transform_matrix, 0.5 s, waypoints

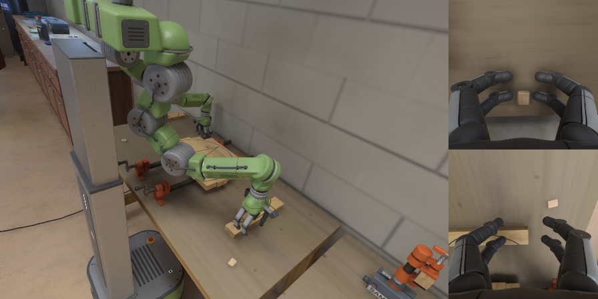R 255 -495 122, 0 0 -100, -100 -1 0, 65, tips 18 -41 147, 18 41 147, -18 41 146, -18 -40 146. L 617 304 1, 0 0 -100, 6 100 0, 32, tips 18 24 131, 18 -24 131, -18 -24 131, -18 24 131. Base. Camera -280 -864 807, 59 62 -52, 77 -63 13
right matrix: 0.009 -1.000 0.000 0.255 -1.000 -0.009 0.001 -0.495 -0.001 0.000 -1.000 0.122; gripper: 0.065; thumb: 0.018 -0.041 0.147; index: 0.018 0.041 0.147; middle: -0.018 0.041 0.146; ring: -0.018 -0.040 0.146
left matrix: -0.998 0.055 -0.003 0.617 0.055 0.998 0.002 0.304 0.003 0.002 -1.000 0.001; gripper: 0.032; thumb: 0.018 0.024 0.131; index: 0.018 -0.024 0.131; middle: -0.018 -0.024 0.131; ring: -0.018 0.024 0.131
base: 0.000 0.000 0.000

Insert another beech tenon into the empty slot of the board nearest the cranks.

right matrix: 0.008 -1.000 0.000 0.255 -1.000 -0.008 0.002 -0.495 -0.002 -0.001 -1.000 0.122; gripper: 0.066; middle: -0.018 0.040 0.146; ring: -0.018 -0.041 0.146
left matrix: -1.000 0.025 -0.006 0.619 0.024 1.000 0.002 0.304 0.006 0.002 -1.000 0.001; gripper: 0.019; thumb: 0.018 0.018 0.131; index: 0.018 -0.015 0.131; middle: -0.018 -0.016 0.131; ring: -0.018 0.016 0.131
